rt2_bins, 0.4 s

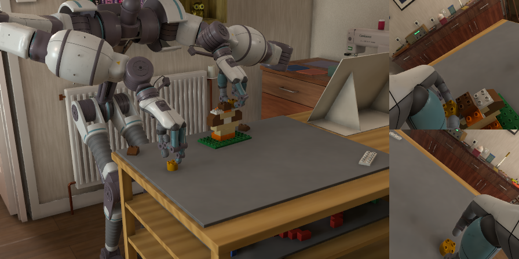R 739 -217 55, 1 0 -100, 100 6 1, 22, tips 21 28 153, 22 88 155, 9 54 92. L 648 93 122, 2 1 -100, -100 -2 -2, 12, tips 24 -36 132, 26 -82 134, 9 -56 80. Base. Camera 1788 -887 546, -77 55 -32, 59 81 -2

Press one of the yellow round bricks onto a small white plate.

0 128 128 116 128 128 128 207 128 128 128 128 128 128 128 128 128 128 128 125 128 128 128 255 128 128 128 128 128 128 128 128 128 128 128 128
